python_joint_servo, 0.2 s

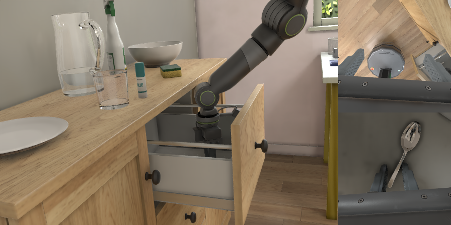R joints -2 26 48 33 -51 -10, 289 -480 15, 0 0 -100, 21 98 0, 26. L joints 66 -19 54 -1 -116 30, 609 -65 497, 0 0 -100, 0 -100 0, 110. Torso joints 858. Camera 725 379 462, -33 -90 -28, -92 37 -9
right.servo_j([-0.028, 0.447, 0.837, 0.581, -0.894, -0.173])
right.gripper.move(0.026)
left.servo_j([1.149, -0.331, 0.939, -0.012, -2.022, 0.521])
left.gripper.move(0.110)
torso.move(0.858)

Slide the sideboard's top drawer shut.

right.servo_j([-0.078, 0.467, 0.972, 0.570, -0.973, -0.174])
left.servo_j([1.148, -0.331, 0.941, -0.013, -2.024, 0.521])
